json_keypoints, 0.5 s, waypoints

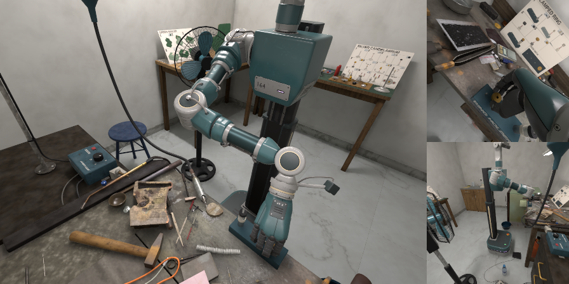R 431 272 850, 0 1 -100, 94 33 0, 19, tips 15 30 124, 21 62 125, 4 64 125, -13 58 122, -28 60 109. Base. Camera 765 334 1371, -62 -53 -58, -68 74 5
{"arm": {"points": [430.7, 270.8, 970.3, 412.4, 265.1, 850.3, 449.0, 278.0, 850.4], "thumb": [15.5, 29.5, 123.8], "index": [20.7, 62.4, 125.3], "middle": [3.7, 64.2, 124.9], "ring": [-12.6, 57.8, 121.7], "little": [-28.0, 59.7, 108.7]}, "base": [0.0, 0.0, 0.000]}

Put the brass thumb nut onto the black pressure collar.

{"arm": {"points": [430.5, 250.9, 1042.3, 420.2, 245.8, 922.3, 440.9, 256.4, 922.3], "thumb": [15.3, 37.2, 121.7], "index": [20.3, 56.6, 123.7], "middle": [3.9, 61.4, 124.0], "ring": [-12.6, 58.4, 121.7], "little": [-27.9, 60.4, 108.7]}}
